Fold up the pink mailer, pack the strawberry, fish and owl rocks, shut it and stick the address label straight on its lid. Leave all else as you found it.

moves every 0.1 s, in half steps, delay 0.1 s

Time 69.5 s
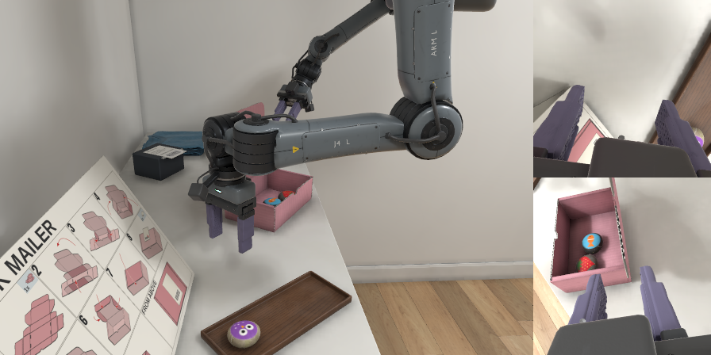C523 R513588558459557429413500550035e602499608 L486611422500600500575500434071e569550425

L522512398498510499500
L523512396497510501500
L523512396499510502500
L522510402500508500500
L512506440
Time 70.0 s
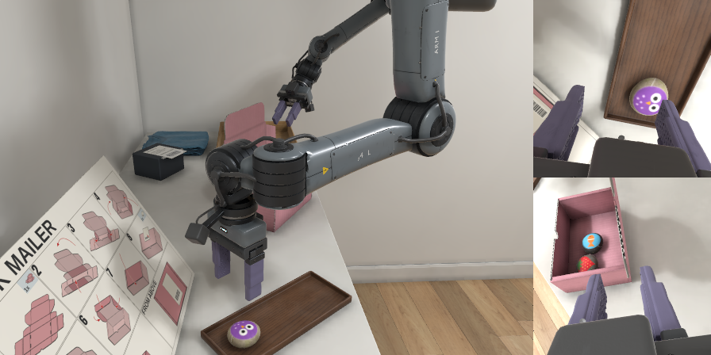C523 R513588559459557429413500550035e602499608 L492614396499600500569500427071e566550426

L503502481
hold
hold
L502530496500494500500
L506560494500488500500e555490405
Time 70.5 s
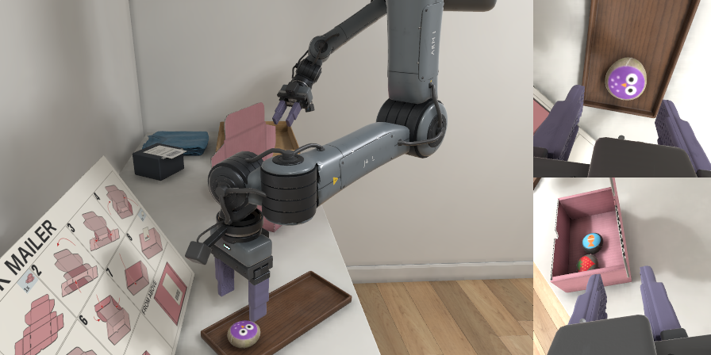C523 R513587559459557429413500550035e602499608 L493616388499600500568501427071e566550420

L511566492498486499500e545486413
L504556502500488500500
L500540504
L503524499499498502500
L501510498
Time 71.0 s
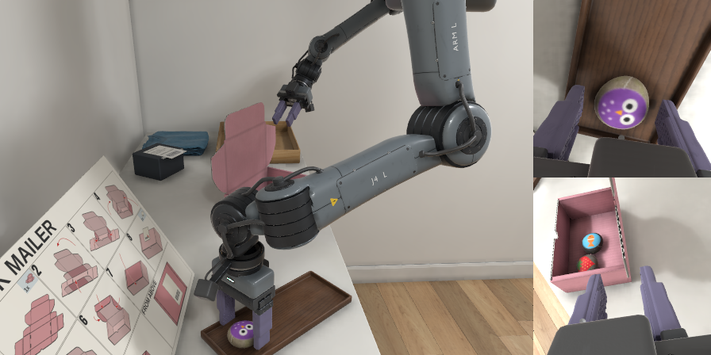C523 R513587559459557429413500550035e602499608 L494631388500600500574499433071e573548405

L500502500
hold
L500500500500500500470
hold
L500500500
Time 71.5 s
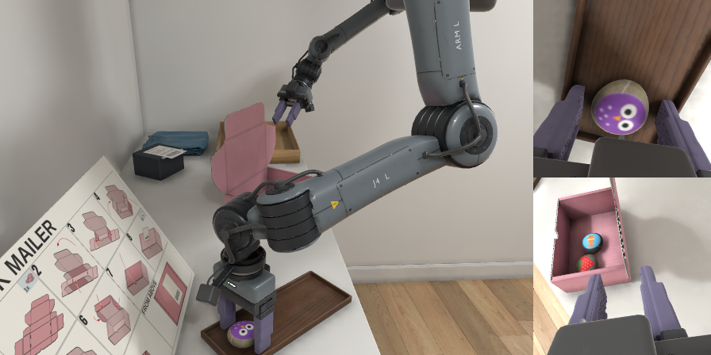C523 R513588559459557429413500550035e602499608 L494632387500600499575500433067e573548404

hold
hold
hold
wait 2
L495456509
L491416525
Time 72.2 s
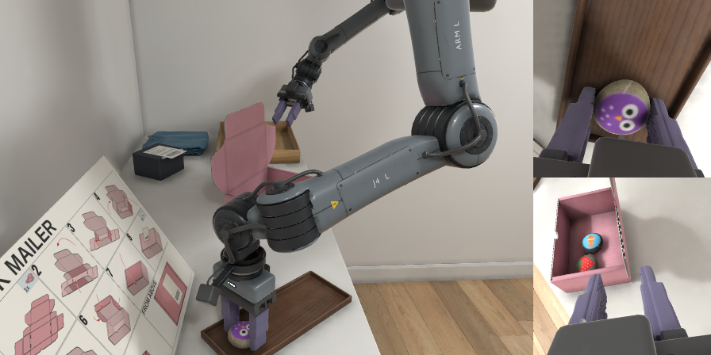C523 R513588558459557429413500550035e602499608 L494628388500600499575500433051e573548407

L483424557500496500500
L474452584501492498500
L469468597501492498500
L467474601500490500500
L471478603500490500500
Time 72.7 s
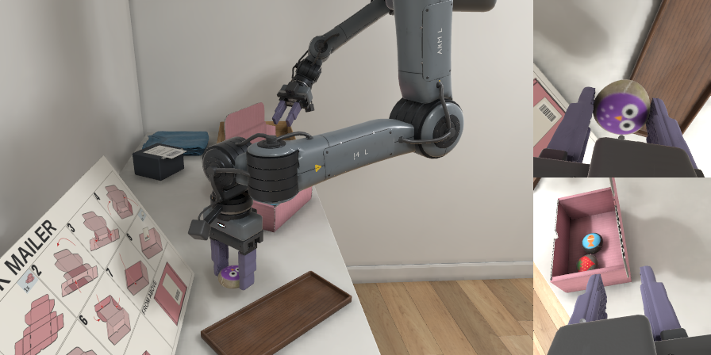C523 R513587559459557429413500550035e602499608 L487614410500600499579500439051e569550423

L477480604500490500500
L491486607500490500500
L507492607502492501500
L519496606502492501500
L525500607502490501500
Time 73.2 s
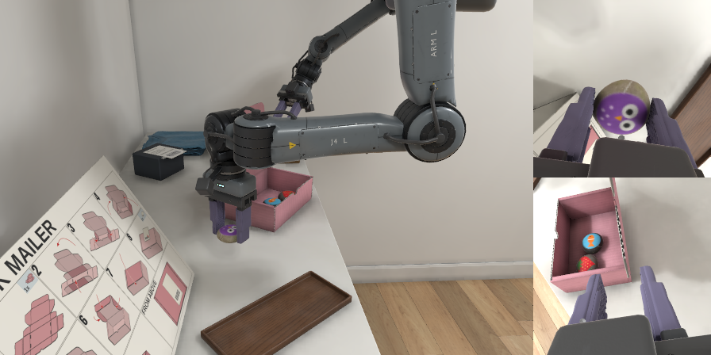C523 R513588559459557429413500550035e602499608 L486611440500600499584500446051e569550418

L528500607500492500500
L529500605501494498500
L526500606
L528500607
L528500607502500501500
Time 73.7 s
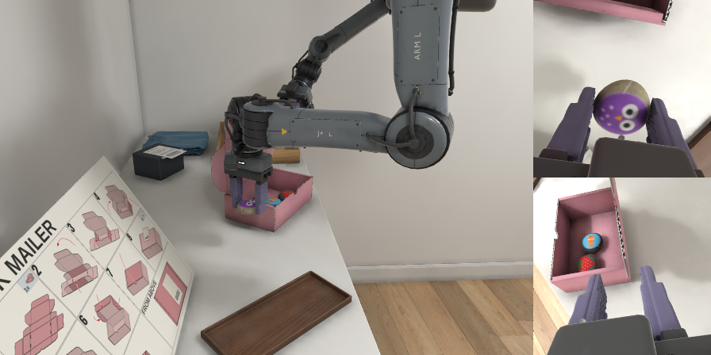C523 R513588559459557429413500550035e602499608 L494611466500600499587499450051e564551414

L529502605
L530514599
L531534590
L520566559
L510588524
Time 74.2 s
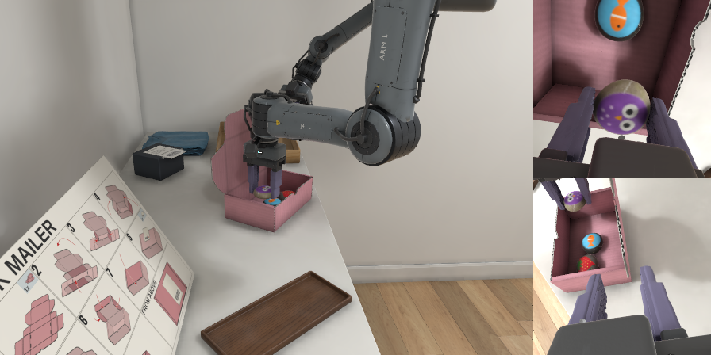C523 R513587559459557429413500550035e602499608 L502619494500600499587500450051e547552419

L502576501
L499548497
L499526502
L499516502500500500513
hold
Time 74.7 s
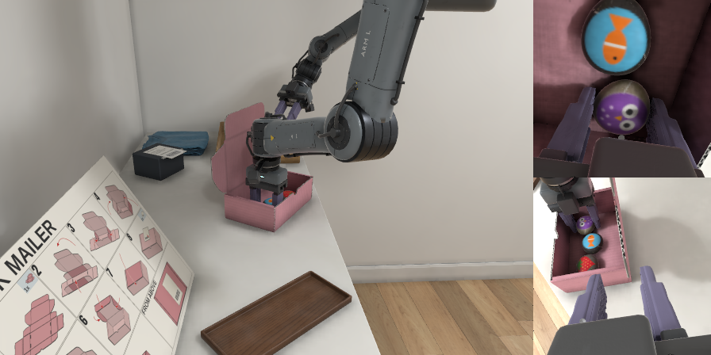C523 R513588559459557429413500550035e602499608 L503632494500600499587500450051e541551419

hold
hold
hold
hold
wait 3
Le481498497
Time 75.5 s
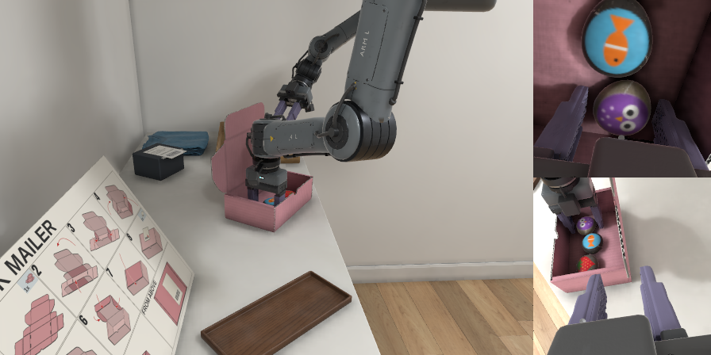C523 R513588559459557429413500550035e602499608 L502632494500600499587500450064e541551419

Le462494498
Le455492498
Le454490500
Le451488503
Le448486503
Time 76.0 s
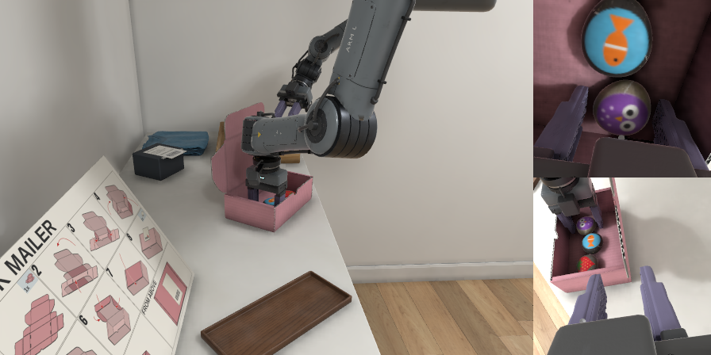C523 R513587559459557429413500550035e602499608 L503632494499600500587500450064e529549418

Le445482504
Le444478506
Le456482505
hold
L501500498
